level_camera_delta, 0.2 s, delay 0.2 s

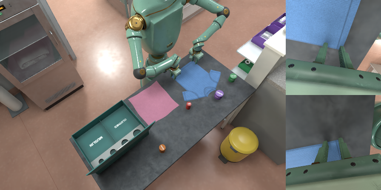R 142 1383 970, 0 100 -1, -63 0 78, 28. L 331 1384 1120, 0 100 -1, -63 0 78, 31. Base. Camera 1398, -6 86 50, 100 8 0

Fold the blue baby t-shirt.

R500503500500499500501 L500503500500500500501 B500500500
